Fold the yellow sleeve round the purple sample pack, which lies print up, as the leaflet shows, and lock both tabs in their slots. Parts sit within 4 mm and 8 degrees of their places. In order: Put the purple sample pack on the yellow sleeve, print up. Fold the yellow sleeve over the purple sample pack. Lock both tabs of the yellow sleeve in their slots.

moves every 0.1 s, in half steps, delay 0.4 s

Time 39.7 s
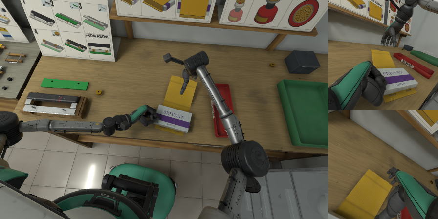C567 R533651347494597478528522593096t515466609i521628608m504623612r486620611l469612596e563610257 L501668306582556484471515405000t521456580i517452625m506456574r490460566l478461560e374623281

R536566522475500508500t500511508i500488509m500488509r500489509l501490509 Li496488503
R529588501478500507500t500508505i500489508m500488508r500487508l501489508 Li496487503
R517578490484500504500t500505503i500489507m500488507r500487507l500490507 Li496488503
R511542490491500504500t500504502i500489506m500488505r500487504l500490506 Li497491502
R503490490495500503500t500503502i500488505m500488503r500488502l500492505 Li498493502
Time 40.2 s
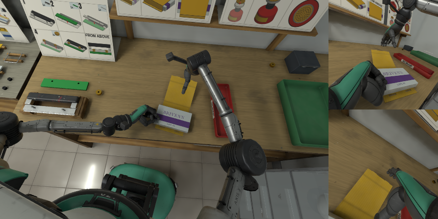C567 R538657350490594469527533591096t515475615i521619615m504619618r488619615l472613596e558609260 L501668306582556484471515405000t521456580i517451624m506456574r490460566l478461560e375623281

R498452485496500501500t500506503i500501499m500489501r500489500l501493503e520480495 Li497492502
R491428471t500508504m500489500r500487500l501495503e534476488 Li497490502
R486422459t500508504m500488500r500489500l501495502e540480482 Li497491502
R480424443t500510503m500494500r500494500l501495502e544490474 Li498493502
R477428432t500510502i500502499m500495500r500497500l501498501e548490465
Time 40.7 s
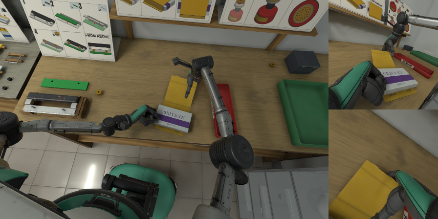C567 R540663346487591461526541587096t515482620i522607623m504600625r488599621l471598606e557611260 L501668306582556484471515405000t521456580i517452625m506456574r490460566l478461560e375623281

R475442423t500508500m500497500r500499500l501496501
R474458425500500500500t500510500r500499500
R474478425502500499500t500501500m500499500r500507500l501506498
R474494427t500511502i499494502m500497500
R474510427t501525501i499486505m500493500l500506498
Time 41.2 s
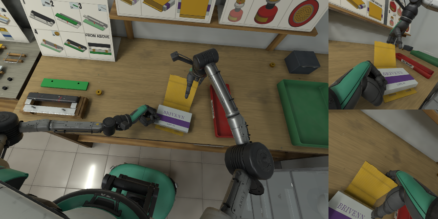C567 R535646333487591461526541587090t515496625i521612620m504590625r488590621l472592608e569608252 L501668306582556484471515405000t521456580i517452625m506456574r490460566l478461560e375623281

R475522429496498501500t502542496i499479505m500488499 Li498494501
R478534434493498502500t502529496i500486503m500491499r500499500
R479542439491500504500t499488499i501491501m500495500r500494501l500496502 Li498495501
R479554447489500503500t498472501i501493500m500506501r500491500l500492503
R480562458489500503500t498473501i500495500m500510501r500494500l500494503e505518481
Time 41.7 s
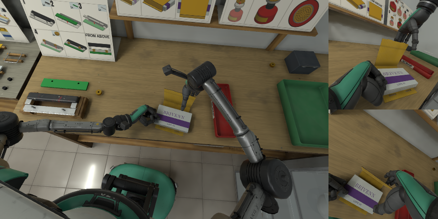C567 R528644313488592462526539588053t516523626i520600624m504584625r487596621l472597606e576611242 L501668306582556484471515405000t521456580i517451625m506456574r490460566l478461560e375623281

R491558494489500503500i500497500m500510501e496514499 Li498496501
R507546537t500495500m500507500e485510519 Li498497501
R517534562496500501500m500504500 Li499499501
R518530565 Li499500500
R518526558509500498500 Li499501500
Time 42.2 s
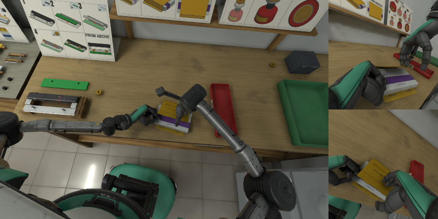C567 R523655300486589456525546585063t515509624i521588625m504586625r488588622l472591609e578615237 L501668306582556484471516405000t521456580i517451624m506456574r490460566l478461560e375623281

R517522554522500493500m500502500 Li500502499
R517520554524500494500 Li499501499
R517516554516500496500m500497500 Li500501499
R512512540
R507506522m500497500
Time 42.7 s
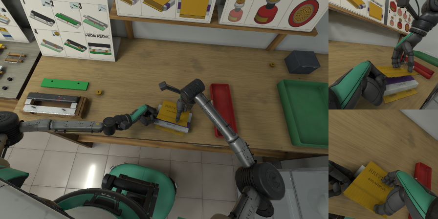C567 R527664315487590459526543587068t515506624i521587625m504591625r488588622l473588609e574617242 L501668307582556484471515405000t521456580i517453624m506456574r490460566l478461560e375623282

R502502507 Li500503499
hold
Li500505498
Rt501500500 Li500506498
Li501507498
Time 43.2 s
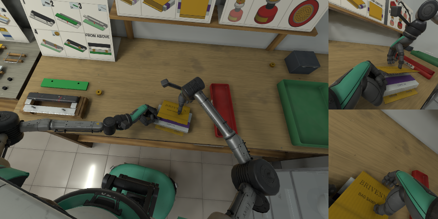C567 R529666323489593465526537589067t515506624i521587625m504588625r488588622l473588609e572618244 L501668307582556484472515405000t521456580i518453624m506456574r490460566l478461560e375623282

Li501507497
R500500500
Li501506497
Li501506497
Li501505497
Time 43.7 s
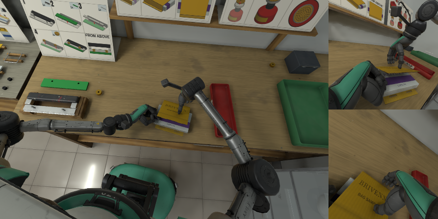C567 R529666323489593465526536589066t515506624i521587625m504588625r488588622l473588609e572618244 L502668307582556485472515405000t521456580i518455623m506456574r490460566l478461560e375623282

Li501504498
R498502501t500496500i500504500m500503500r500503500l500505498 Li500503499
R494504498496502501500t500489500i500509500m500509500r500509500l500508497 Li500501500
R490506497493504502500t500482498i500514500m500514500r500514500l500510496
R488506497t500477495i500515498m500517499r500516499l499515493 Li499498500
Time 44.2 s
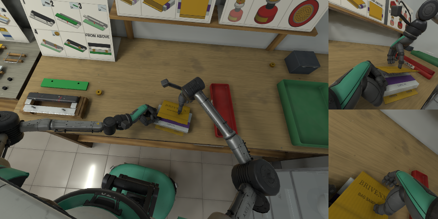C567 R529666323489593465526536589066t515506624i521587625m504588625r488588622l473588609e572618244 L501668307582556485472515405000t521456580i518458622m506456574r490460566l478461560e375623282

R488508497t500475491i500516495m500517496r500517496l499515492 Li499498500
R487510493502500499500t501481491i500511495m500512496r500512496 Li498497501
R487512488507500498500t501490494l500506496 Li498495501
R487512486509500496500t501498498l500504497
R491510487509500498500t498502500
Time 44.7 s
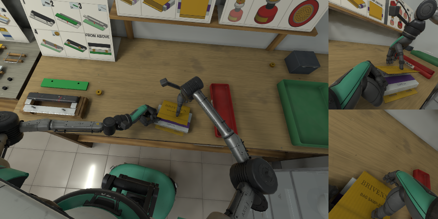C567 R527667322488592463528539588096t515485622i521604624m504605625r487605621l472602604e571618245 L501668307581556484471515405000t521457581i518457623m506456574r490460566l478461560e375623282

Rt497504501 Li498494502
Rt502503501l499502498 Li498493502
Rt498504501
Rt504503501
Rt502503501l499503497 Li497492502
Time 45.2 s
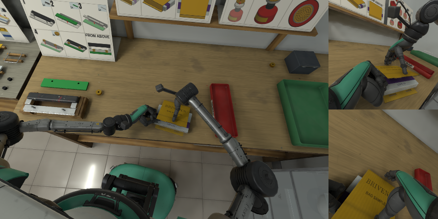C567 R524669319489594468528533590096t514473615i521613620m504614621r487614618l472609599e572620242 L501668306581556484471515405000t521457581i518457623m506456574r490460566l478461560e375623282

R500506500505500497500t499503501
R499508496509500496500t503502501 Li497491502
R499510496509500496500t503503501 Li497490503
R501508498t501503501
Rt503503501 Li497490503
Li497492502
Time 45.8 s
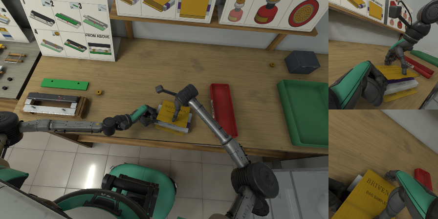C567 R524669319490595470528532591096t515477616i521613620m504614621r487614618l472609599e573620241 L501668306581556484471515405000t521457581i518456623m506456574r490460566l478461560e375623282

Rt502502501 Li497491502
Rt504502501
R499510502498500501500t505502501 Li496489503
R499512498493500502500t502503501 Li497490503
R498512493491500502500 Li496486504
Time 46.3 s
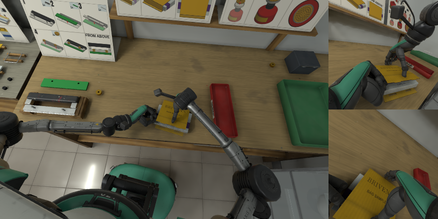C567 R524669318491596472528529591096t516479617i521613620m504614621r487614618l472609599e573620240 L501668306582556484471515405000t521456580i518455623m506456574r490460566l478461560e374623281

R498508491 Li497490503
R496504491t502502502 Li496486503
R497500489 Li497492502
R495496486500500500500e508492494 Li496488503
R495492486t501500500 Li497490503
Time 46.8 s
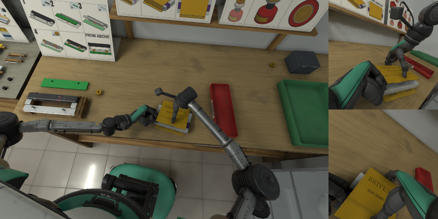C567 R523670316490594467527535590096t517482618i521613620m504614621r487614618l472609599e573620241 L501668306582556484471515405000t521456580i518454623m506456574r490460566l478461560e374623281

R492488483499500502500t500499500 Li498497502
R491486479i500496502m501497501 Li498496502
R492488477500500500500t499499499i500495502r500498500 Li498497502
R492494477502498499500t498499500i501494503m501497501
R494498484502498499500t497499499m501497500
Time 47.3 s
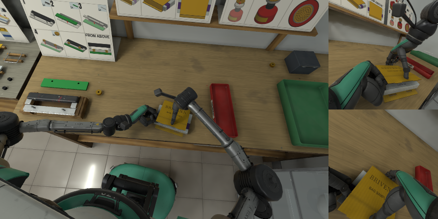C567 R523667314489594467528535590096t518482620i521616619m503616621r487615617l472609599e574619240 L501668306582556484471515405000t521456580i518455622m506456574r490460566l478461560e375623281

Rt498499500i501495502 Li499498501
R499502498m500497500 Li499499500
Rr500501500
Li499499500
R501502498500500500500i500497501
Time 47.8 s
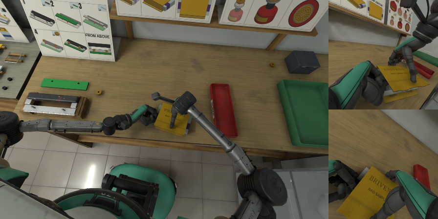C567 R521665310490595469528533590096t516481619i521614620m504614621r487614617l472609599e576619238 L501668307581556484471515405000t521456580i518456623m506456574r490460566l478461560e375623281

R499506496509504498500m500499501
R500512492516506496500 Li499499501
R500514492518504494500 Li499500500
R500516494519502492500i500498501 Li500501500
R501518498519502492500t500501500m500499500 Li500502499
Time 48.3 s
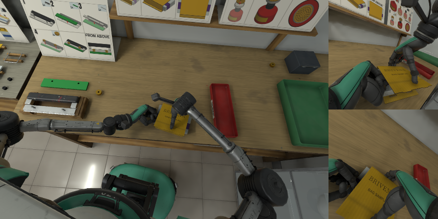C567 R521666309490595471529531591096t515480619i521612620m504613621r487615617l472610599e576619237 L501668307582556484471515405000t521456580i518457622m506456574r490460566l478461560e375623282

R501520498518500494500i499499501m500501500
R501520496516500494500
R501518496514500495500t501503501i499500500
R501514498509500496500t501503501 Li500501500
Ri500499500
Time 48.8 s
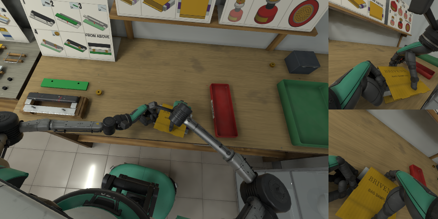C567 R521668309494599485532516593096t514479618i522611621m504612622r487615617l472610599e578620232 L501668307582555484472515405000t521456580i518459622m506456574r490460566l478461560e375623281

Rt501503501i500499500
Rt501503501
Rt501504501
Li499499500
Rt501503502
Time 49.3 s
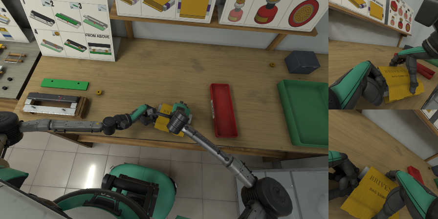C567 R521670308497600492531509595096t515479618i521613620m504613622r487615617l472610598e579621231 L501668307582556484472515405000t521456580i519460621m506456574r490460566l478461560e375623281

R503506503 Li499498501
Ri500499501 Li499498501
Rt501504502
Rt501505502 Li499497501
R501506502502500499500t500507502i500498501m500499500r500496503l500497502 Li499497501
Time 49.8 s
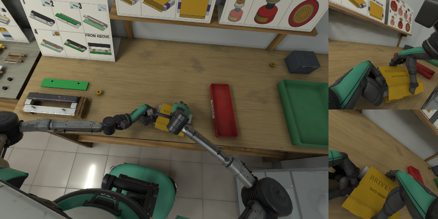C567 R521670308497600492531509595096t515480618i521613620m504614622r487615617l472610598e579621231 L501668307582556484472515405000t521456580i519459621m506456574r490460566l478461560e375623281

R501508502505500497500t500511504i500495502m500497501r500493504l500495504 L498520499
R502508501507500498500 L495520503i499497501
R502508501507500498500t500509503r500498501 L488518505
R502508501507500498500i500496501r500498501 L483516508
R502508501507502498500t499509503i500494502m500498501r500497501 L480512513
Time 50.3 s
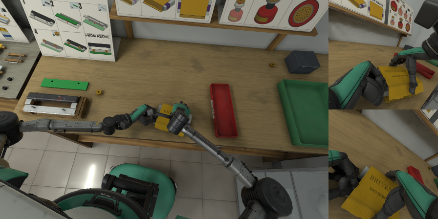C567 R521670309497600493531508595096t515480619i521613620m504613622r487613619l472608600e579621230 L501668307582556484472515405000t521456580i518459622m506456574r490460566l478461560e375623281

R502508501507502498500t499509503i500493503m500497501r500496501 L483510518i499498501
R500508500509500496500t499509502i499492503m500496501r500495501 L489510526
R501508498511500497500t499510503i499491504m500496501r500496501l500499501 L496510530
R501510498511500497500t499511503i499491503m500495501 L504510532i499496502
R501508498511502497500t499509502i500492503m500496501r500499500 L507510527
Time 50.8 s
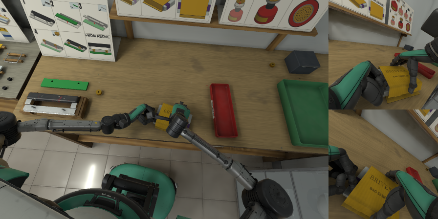C567 R521671309499600499532501595096t516484621i521612621m504611623r488611620l472605602e579622229 L498668309581556484471514405000t521456580i519460621m506456574r490460566l478461560e373622281

R500508500509500496500t499506502i500494502m500498501 Li498493503
R500506500507500498500t499503501i500495502m500499500 Li498492504
Rt499501500i500496501r500499500
R500506500502500499500t499501500m500500499 Li498491505
Ri500497501r501500500
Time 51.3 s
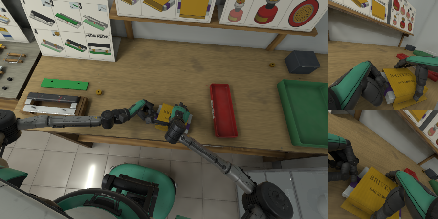C567 R521672309502600509532491594096t515486622i521611621m504610623r487610620l472603603e579623227 L499669314581556484471514405000t521456580i520465618m506456574r490460566l478461560e374621282

Li497490505
Rt500503501i500494503m500498501r500499500
Rt500513503i499488504m500495501r500496501 Li497489505
Rt500523504i499482505m500492502r500495502
Rt500524504i499482505r500496501 Li497489505
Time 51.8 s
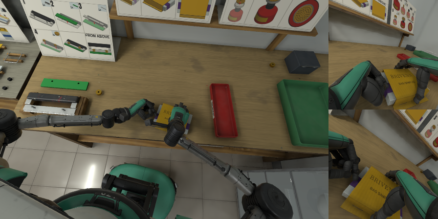C567 R521673309503599511531489594096t515485621i521612621m504610622r488611619l472603603e579623226 L499669314581556484471514405000t521456580i520464618m506456574r490460566l478461560e374621283

R499506502t500525504i499481505m500492502r500496501 Li497489505
Rt500526504m500491502r500495502 L501510504
Rt500527504i500480505
Rt500528504
R501506502t500529503i500479505m500490501r500493502
Li497490505
Rt500518503i500486504m500493501r500495502 L501510504
Rt500502500i500497501m500498500r500499500 L501508504i497489504
Rt500498499i500499500m500499500r500500499 L501506504499498502500i498492503
Rt500497499i500500499m500500499r500501499l500501499 L500500506
R501506502t500497499i500501499m500502499r500502499l500502499 L497492505i498495501
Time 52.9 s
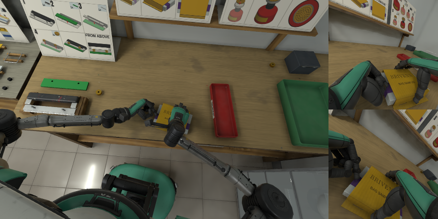C567 R521673308503599510531489594096t515488622i521612621m504610623r487611620l472603603e579623226 L499668314581556484471514405000t521456580i519461621m506456574r490460566l478461560e374621283

Rt500498498i500502498m500503498r500503499l500504498 L486478505i498495501e488476505
R500496500t500494496i500507495m500507495r500507495l500511492e501492502 L477466502506500502500i499497501e477466500
R500482500t500488492i500509494m500509494r500508494l500511492 L467458500514500504500
R502462501504500501500t501490494i500506497r500507495 L463452492519500505500i500498501
R509442498511498505500t499495496i500502499 L460452485519500507500
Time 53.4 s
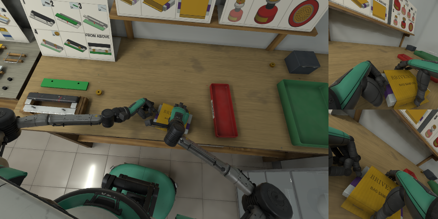C567 R521673309503599510531489594096t516483620i521614619m504612622r487613618l472604602e579624226 L498667315581557484472514405000t521456580i518455624m506456574r490460566l478461560e373619283

R518430496522494512500l499505496 L461450484519500507500
R528432495529492516500t499501501 L464452480517500505500
R538442496532490519500t500501501 L464454478515500504500
R547446496534488519500 L463456474515500504500
R555452496534488519500 L465458474514500504500
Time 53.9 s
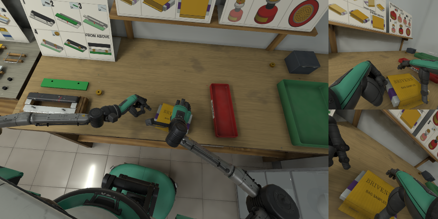C567 R523661309498598520530481594096t515472613i521621614m504621616r487622612l472616594e583619223 L488654313578563494471527408000t521456580i518452624m506456574r490460566l478461560e364610279

R565454496534490519500 L473466478512500503500
R573460498534490521500 L483476487
R579464498532490521500 L491490494
R579472498530490518500 L499498498500502500500
R570478500525492515500
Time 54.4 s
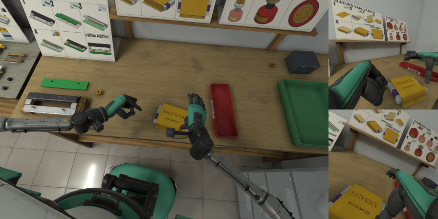C567 R534649309481588544527461588096t515473614i521621614m504621616r487622612l472617593e591604201 L480645308576565502470536412000t521456580i518452625m506456574r490460566l478461560e355604272

R554486500518492511500
R531492500511496507500
hold
hold
hold
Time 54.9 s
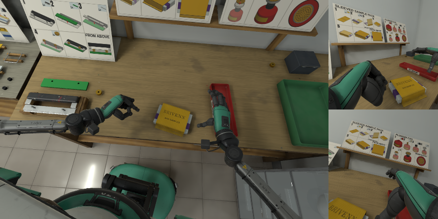C567 R552642309467572561526445579096t515473614i521621614m504621616r487622612l472617593e592590188 L479644307575566502470537412000t521456580i518452625m506456574r490460566l478461560e354603271

hold
hold
R501498498
hold
hold
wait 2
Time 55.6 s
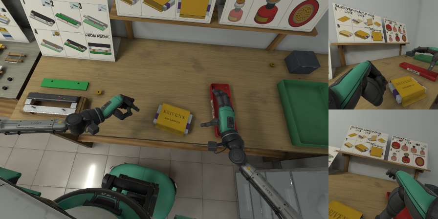C567 R554641309465570562527444578096t515473614i521621614m504621616r487622612l472617593e592589188 L479644307575566502470537412000t521456580i518452625m506456574r490460566l478461560e354603271

hold
hold
hold
hold
hold
